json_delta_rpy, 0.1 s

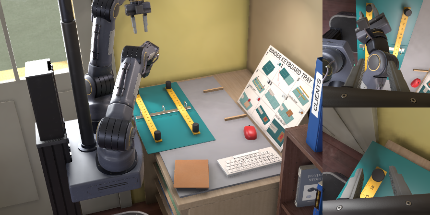R 257 430 99, -30 42 -86, 82 58 0, 44. L 301 396 371, 0 -24 -97, 100 1 0, 39. Base. Camera -74 -1531 1111, 19 84 -51, 96 -26 -6

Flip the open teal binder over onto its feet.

{"right": {"position": {"x": 1.0, "y": 0.3, "z": -0.4}}, "left": {"position": {"x": 1.3, "y": 0.4, "z": -0.5}}, "base": {"forward": -3.2, "left": -1.0, "turn_left": 0.0}}
